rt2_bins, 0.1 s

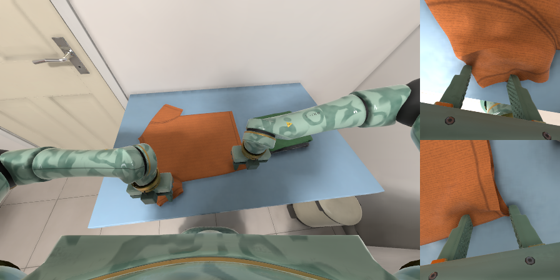R 372 -127 14, 1 0 -100, 9 -100 0, 51. L 257 161 16, -17 -2 -99, 9 -100 0, 49. Base. Head 0 56. Camera 159 0 508, 56 0 -83, 0 -100 0

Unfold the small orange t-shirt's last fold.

0 128 128 130 127 128 124 138 128 128 130 128 128 126 140 128 128 128 128 128
